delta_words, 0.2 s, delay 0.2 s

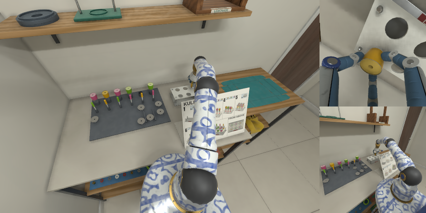R 268 665 783, 10 94 32, -96 17 -22, 39, tips 0 -28 146, 23 13 146, -24 14 146. Base. Head -14 50. Camera 764, 0 77 64, 100 0 0

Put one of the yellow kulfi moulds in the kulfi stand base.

R left 2 down 1 cw 17 close 15t500512496i486493494m514489494 B500500500
